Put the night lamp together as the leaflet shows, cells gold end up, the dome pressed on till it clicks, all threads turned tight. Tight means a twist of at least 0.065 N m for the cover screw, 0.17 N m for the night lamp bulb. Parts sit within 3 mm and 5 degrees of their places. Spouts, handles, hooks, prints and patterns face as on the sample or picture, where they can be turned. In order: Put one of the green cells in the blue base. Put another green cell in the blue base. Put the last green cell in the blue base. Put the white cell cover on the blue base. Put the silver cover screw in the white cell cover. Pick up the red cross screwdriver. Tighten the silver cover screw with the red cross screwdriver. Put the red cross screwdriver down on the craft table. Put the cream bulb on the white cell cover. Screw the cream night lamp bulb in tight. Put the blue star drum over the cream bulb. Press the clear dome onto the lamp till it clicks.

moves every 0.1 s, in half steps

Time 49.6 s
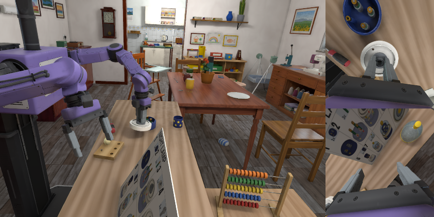C522 R455585376531594485436509424094e365549347 L477614486499600502577502436023e433537553

L492494527504456501500
L492494527504456501500
L490494526504456501500
L490494526504458501500
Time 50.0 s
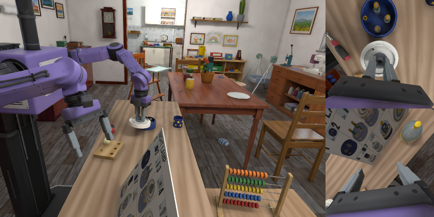C522 R455585376531594485436509424094e365549347 L475613491498600504592504460023e432536557

L490494526504458501500
L490494526504458501500
L492494527506456502500
L492494527506456500500
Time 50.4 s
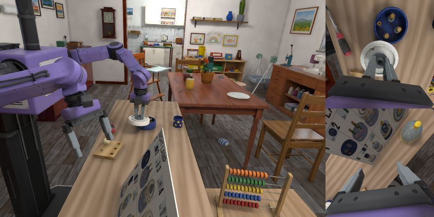C522 R455585376531594485436509424094e365549347 L474612496496600506599505487023e431536560

L492494527506456500500
L490492526504458499500
L490494526504458499500
L492494527504458499500
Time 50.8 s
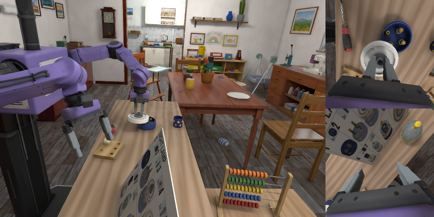C522 R455585376531594485436509424094e365549347 L472611501494600508599505515023e430535564

L492496527506456500500e493492515
L490498524506456500500e494492513
L490500524507456498500
L490504526507458498500
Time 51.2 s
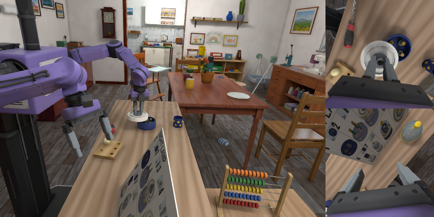C522 R455585376531594485436509424094e365549347 L471610505493599509592503539023e429534567

L492512525507464498500
L493520521504470499500
L496516511503480499500
L499508504
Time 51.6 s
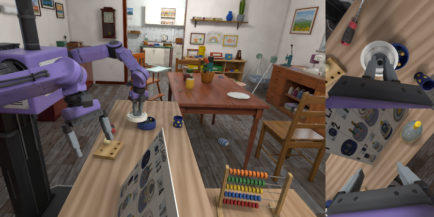C522 R455585376531594485436509424094e365549347 L469613509491599511580500559023e428535569

hold
L498500499
hold
hold
